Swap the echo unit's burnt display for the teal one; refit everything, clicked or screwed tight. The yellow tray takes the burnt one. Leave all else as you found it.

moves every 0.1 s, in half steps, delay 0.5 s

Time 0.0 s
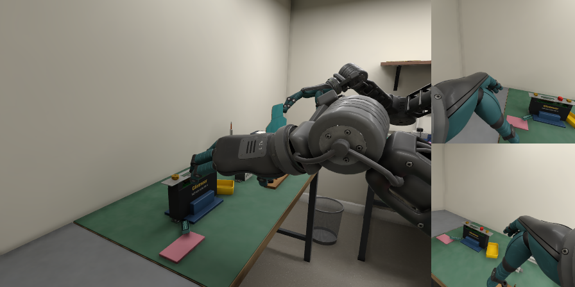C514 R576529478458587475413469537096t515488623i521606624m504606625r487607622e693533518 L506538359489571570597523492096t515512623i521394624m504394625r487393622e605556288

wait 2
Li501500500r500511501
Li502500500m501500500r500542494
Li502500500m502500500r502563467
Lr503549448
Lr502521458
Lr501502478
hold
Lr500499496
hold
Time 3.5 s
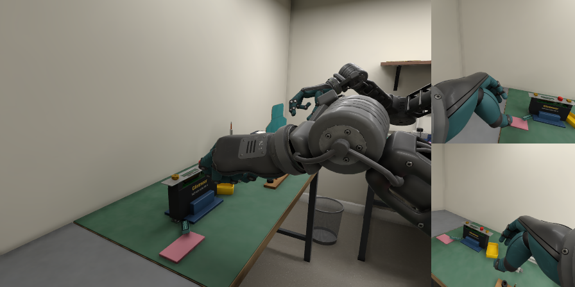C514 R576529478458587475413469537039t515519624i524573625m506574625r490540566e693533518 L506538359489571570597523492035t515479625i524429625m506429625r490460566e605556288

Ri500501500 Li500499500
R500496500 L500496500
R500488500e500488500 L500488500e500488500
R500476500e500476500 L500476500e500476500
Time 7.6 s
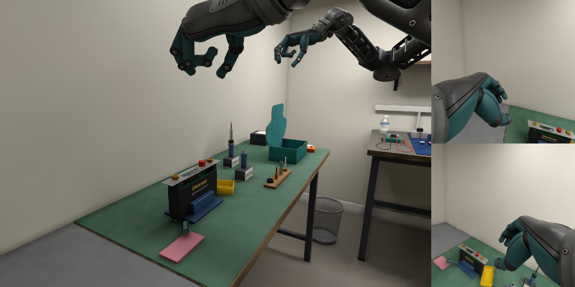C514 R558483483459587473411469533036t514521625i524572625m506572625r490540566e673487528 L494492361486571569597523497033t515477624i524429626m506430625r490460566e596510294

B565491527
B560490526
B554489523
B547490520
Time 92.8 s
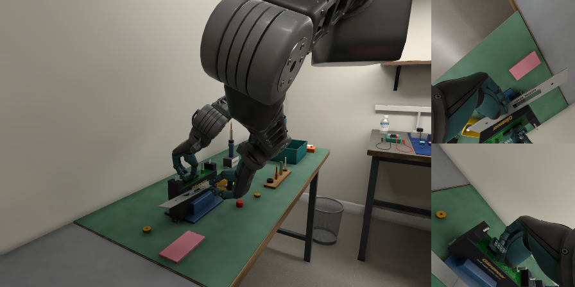C514 R477571448512595529414495551015t515531624i524561625m506562625r490543556e536504498 L497570422420526555479404516000t514459624i521447625m507447625r490457556e510489329

hold
R500500498500502500500
R500500496
hold
R500504500
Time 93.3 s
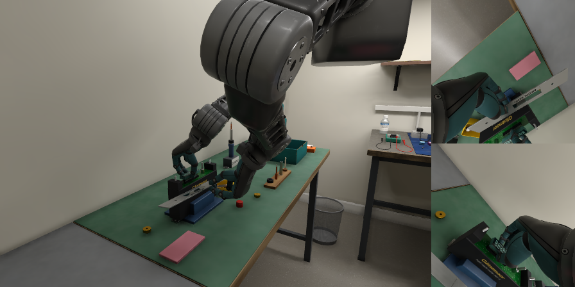C514 R477571448512595529414495551015t515531624i524561625m506562625r490543556e535503498 L497571422420526555479404516000t514459624i521447625m507447625r490457556e510489329

hold
R500504500
R500504500 Lt500478490i499514494m499509496
R500506500
hold
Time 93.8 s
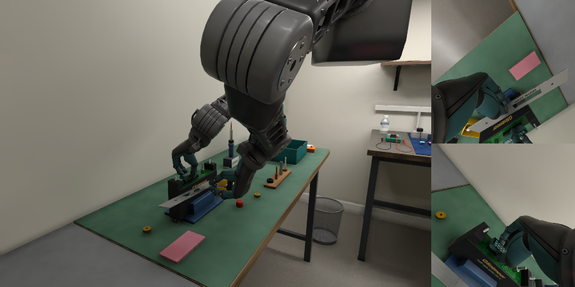C514 R477571448512595529415495552015t515531624i524561625m506562625r490543556e535503498 L497570422420526555479404516000t514459624i521447625m507447625r490457556e510489329

R502504500
hold
hold
hold
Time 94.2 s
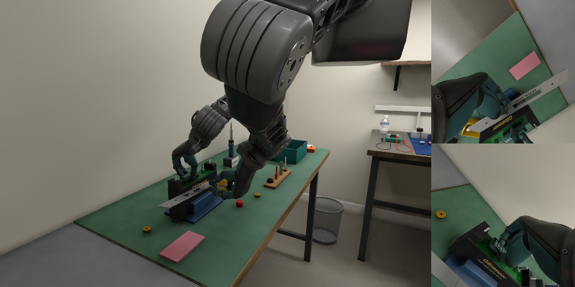C514 R476572448512595529415495552015t515531624i524561625m506562625r490543556e535503497 L497570422420526555479404516000t514459624i522447626m507447625r490457556e510489329

R500508500t505535483i497482493m500483491
R500516500t505536482i497481492e510512493 Li498513495m499510495
R500520500t505537482e515516491
R502522500i497483493e513516491
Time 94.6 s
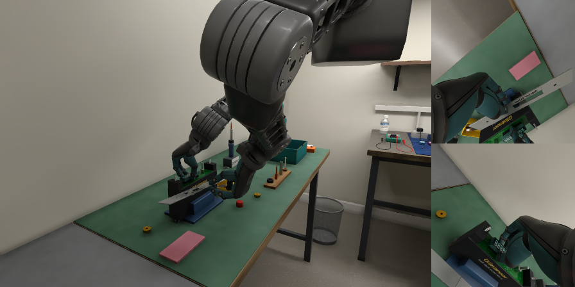C514 R476573448512595529415494552015t515532624i524561625m506562625r490543556e535504497 L497570422420526555479404516000t514459624i523447625m507446625r490457556e510489329

R502524500e510512493 Li497511495
R504526500
hold
Lt501477490i496509496m498511494
R504520500
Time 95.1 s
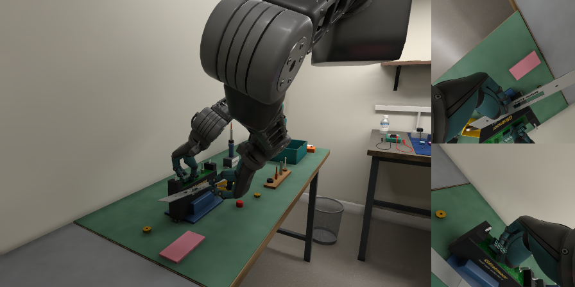C514 R476573448512595530415494553014t515531624i524560624m508561624r490543556e537505496 L497571422420526555479404516000t514459624i525448626m507446625r490457556e510489329

R504514500
R504510500 Li496512495
R502504500
R502504500
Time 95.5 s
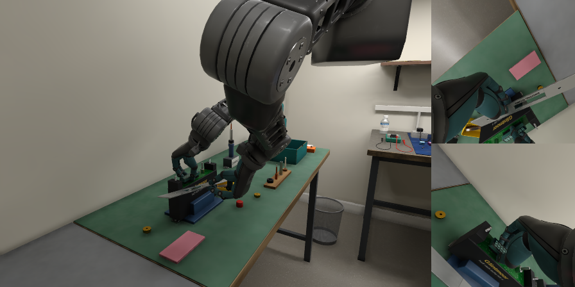C514 R476573448511595529415494553014t514531624i524560624m508560624r490543556e537506496 L497571422420526555479404516000t514459624i526449625m507446625r490457556e510489329

hold
hold
R502500500
R502496500
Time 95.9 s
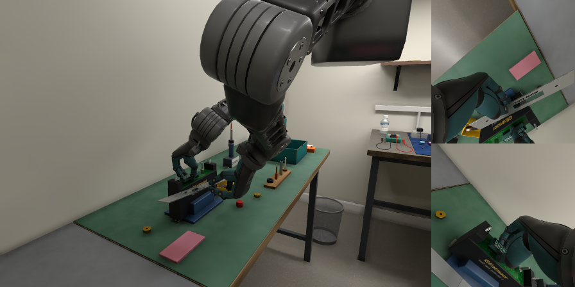C514 R476573448512595529415494553014t514531624i524560624m508561624r490543556e537506496 L497571422420526555479404516000t514459624i524448626m507446625r490457556e510489329

hold
hold
Lt502477490
Rt503536483i496481493
hold
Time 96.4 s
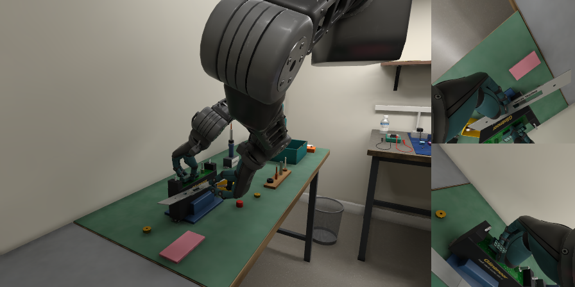C514 R476573448512595529415495552014t515531624i525561625m508561624r490543556e537506497 L497570422420526555479404516000t514459624i523447626m507446625r490457556e510489329

hold
R500498498t501519493i497490496m498491496
Rt500501500i499500500m500499500
Rt500498500i500502500m500502500
Rt500496500i501504500m501504500
Rt500492499i500508499m500508499r500499502
Rt499493500i499508500m499508500r500499505
Rt499496500i499504500m498504500r500499505
Ri499501500r500499505
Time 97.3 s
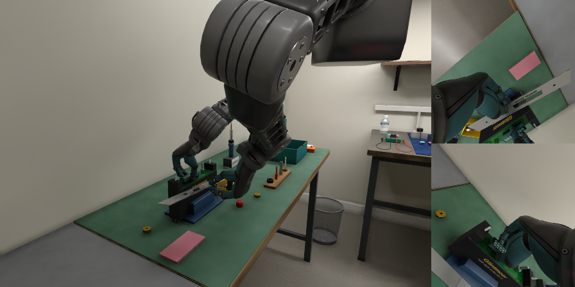C514 R477573448512595529415494552016t516531624i525562625m508562625r490543556e537506497 L497570422420526555479404516000t514459624i523447626m507446625r490457556e510489329

R500498502498500500500r500499505
R500492502492500503500r500499504 Lt503478490
R500482504485502507500r500499503
R500472506473502512500
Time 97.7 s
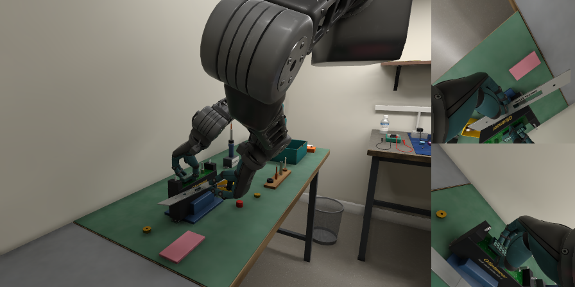C514 R477572448512595529415495552031t516523624i525570625m508570625r490542558e537506497 L497570422420526555479404516000t514459624i523447626m507446625r490457556e510489329

R505466508467500513500
R509466509469500512500
R521472512477498510500
R540480519486494505500e521504561
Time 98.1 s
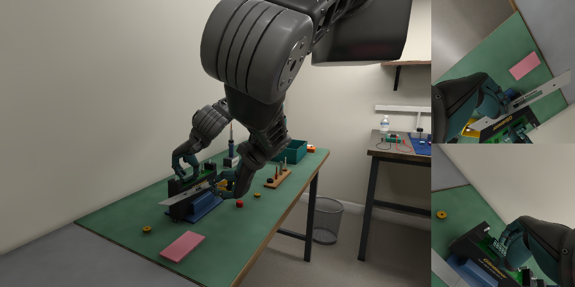C514 R477572448511596527415495552033t515522624i524571625m507571625r490541565e537506499 L497571422420526555479404516000t514459624i523447626m507446625r490457556e510489329

R562486527494490502500e525502564
R581486534498488500500e533502568
R593494537500484498500e544504571
R599510538502482498500e550502570
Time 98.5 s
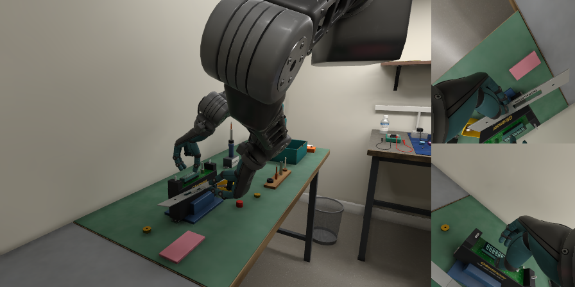C514 R477565449503600506415499553033t515522624i524571625m507571625r490540566e541508512 L497571422421526555479404516000t515459624i523447626m507446625r490457556e510489329

R597528539500482500500e553500568 L498498504
R593542537500482500500 L497494512504500502500
R587556537500482500500 L494484531510500503500
R583566534500482500500 L492476549512500505500
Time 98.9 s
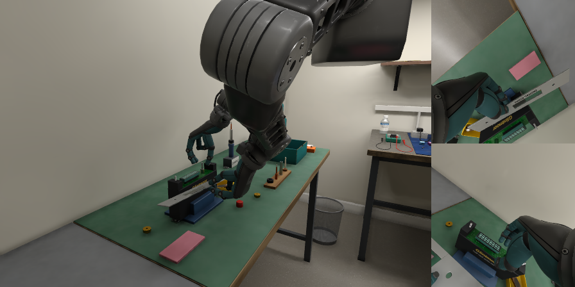C514 R489561453499600500412500548033t515522624i524571625m507571625r490540566e547509526 L497570422421526555479404516000t515459624i523447626m507446625r490457556e510489329

R579572530500482500500e549498538 L488468573515498507500
R572576528500484498500e543496531 L481466592517496509500e473530560
R564570527500486498500e538498523 L480470600517496511500
R554560524500488500500e533500517 L481482596515498511500
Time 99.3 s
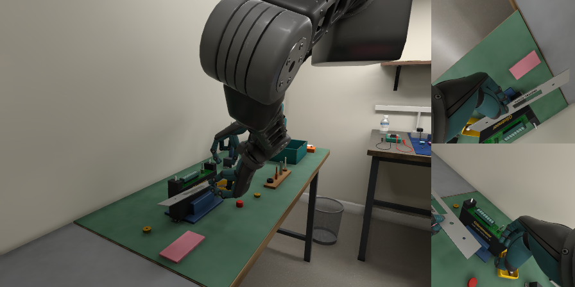C514 R510566462500600500407500536033t515522624i524571625m507571625r490540566e558509540 L497570423420526555479403515000t515459624i523447626m507446625r490457556e510489329

R541544517500490500500e523500512 L486496579513498507500
R525528508500494500500 L489504559512498505500
R510514505 L491510537508500503500
R504506502500498500500 L497516514
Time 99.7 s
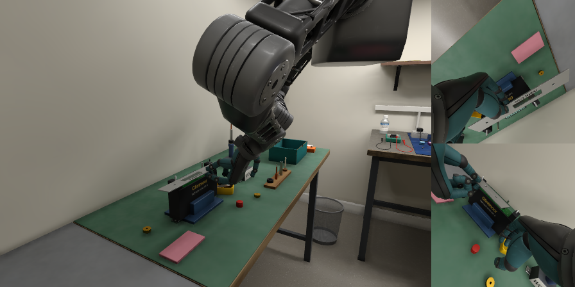C514 R527581468500600500403500523033t515522624i524571625m507571625r490540566e569509549 L494564437419516556484401504000t515459624i523447626m507446625r490457556e507494337

R502502500 L500516502
hold
R500500500 L500502500
hold
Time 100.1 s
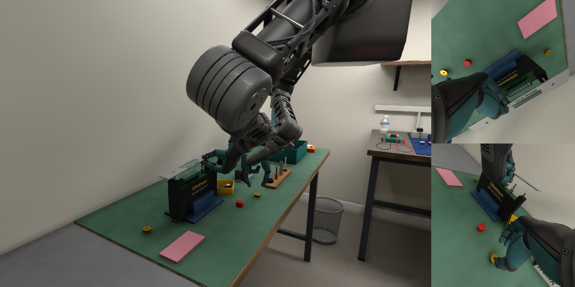C514 R536590472500600500401500516033t515522624i524571625m507571625r490540566e574509551 L491561453417507556489401495000t515459624i523447626m507447625r490457556e504501351

hold
L500500500
hold
hold
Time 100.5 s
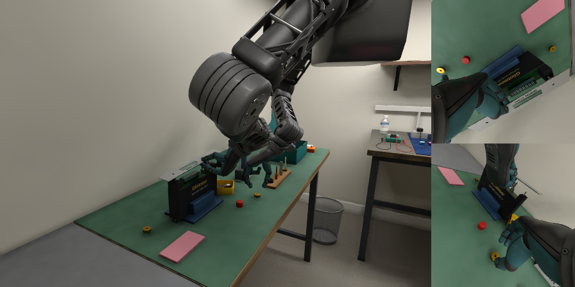C514 R537592472500600500401500515033t515522624i524571625m507571625r490540566e575509552 L490564456417504556490401493000t515459624i523447626m507446625r490457556e504503353

L500500500498498502500
L500502500496496502500
L500504500492494505500
L500504500490492505500
L500502500490492505500
L500500500494494502500
hold
L500500500498498500500
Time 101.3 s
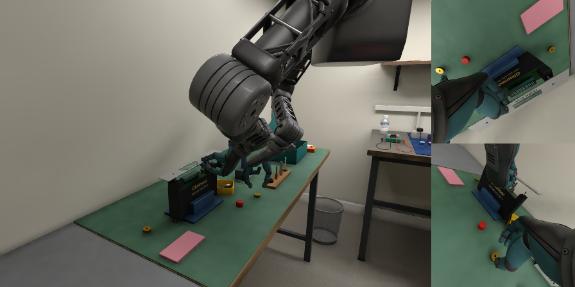C514 R537592472500600500401500515033t515522624i524571625m507571625r490540566e575509552 L490564456416504555491401494000t515459624i523447626m507446625r490457556e505504353

hold
L500500500t504478490m498511494
hold
hold
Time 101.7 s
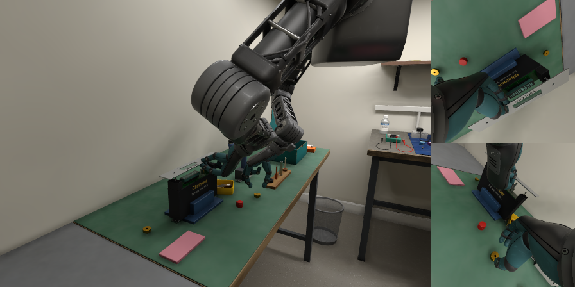C514 R537592472500600500401500515033t515522624i524571625m507571625r490540566e575509552 L490565456414505550494400500000t515459624i523447626m507446625r490457556e505506357

L500500500500500502500m501509496
hold
L500502500
L500504500t503478490m499511494
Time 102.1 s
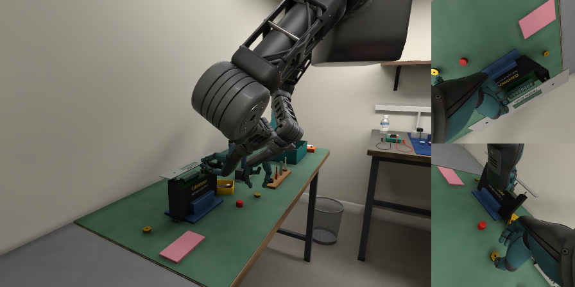C514 R537592472500600500401500515033t515522624i524571625m507571625r490540566e575509552 L490565456413505550494400501000t515459624i523447626m506447625r490457556e505506357

L500506500
L500506500
L500506500
L500506500
